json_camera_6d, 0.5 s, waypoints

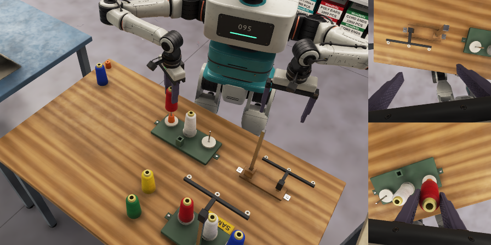R -50 -106 1344, -3 64 77, -48 -68 55, 45. L 336 -33 1164, -3 64 76, -95 -25 17, 128. Base. Camera 1144, 3 -64 -76
{"right": {"position": [-0.050, -0.106, 1.344], "rotation": [-0.879, 0.346, -0.328, -0.476, -0.683, 0.554], "gripper": 0.045}, "left": {"position": [0.336, -0.033, 1.164], "rotation": [-0.301, 0.723, -0.622, -0.953, -0.250, 0.170], "gripper": 0.128}, "base": [0.000, 0.000, 0.000]}

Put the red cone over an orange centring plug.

{"right": {"position": [-0.051, -0.079, 1.376], "rotation": [-0.879, 0.346, -0.328, -0.476, -0.683, 0.554], "gripper": 0.028}, "left": {"position": [0.336, -0.033, 1.164], "rotation": [-0.300, 0.723, -0.622, -0.953, -0.249, 0.170], "gripper": 0.128}, "base": [0.000, 0.000, 0.000]}
